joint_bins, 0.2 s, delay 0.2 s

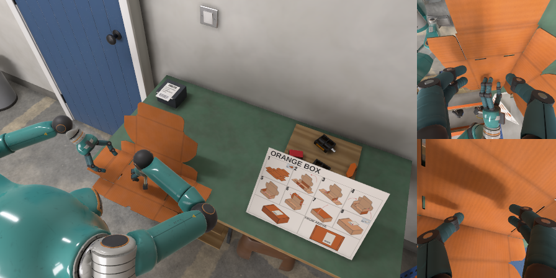R joints 62 34 -60 107 -130 82 135, 437 -11 38, 21 21 -95, -54 84 7, 80, tips 0 -50 145, 12 48 147, -12 48 147. L joints 32 58 -25 116 -97 69 37, 402 162 85, 10 -59 -80, 99 -6 16, 69, tips 0 44 145, 12 -43 147, -12 -42 147. Torso joints 466. Base. Camera -62 -530 1161, 56 27 -79, 44 -90 1

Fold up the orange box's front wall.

128 130 131 123 129 135 139 162 128 128 128 128 128 128 128 128 128 145 98 85 148 70 165 191 141 128 128 128 128 128 128 128 128 128 128 128 128 128
